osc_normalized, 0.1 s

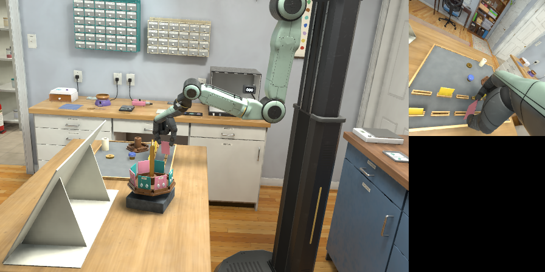R 520 -74 108, -6 6 -100, 78 -62 -8, 23, tips 20 27 148, 20 85 150, 8 53 86, -14 48 77. Base. Camera 639 1330 601, -19 -93 -31, -98 18 6

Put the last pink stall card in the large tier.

[0.003, -0.001, 0.004, -0.004, 0.007, -0.217, 0.66, 0.000, 0.000, 0.000, 0.000, 0.000, 0.000, 0.000, 0.000, 0.000, 0.000, 0.000, 0.000, 0.000, 0.000, 0.000]
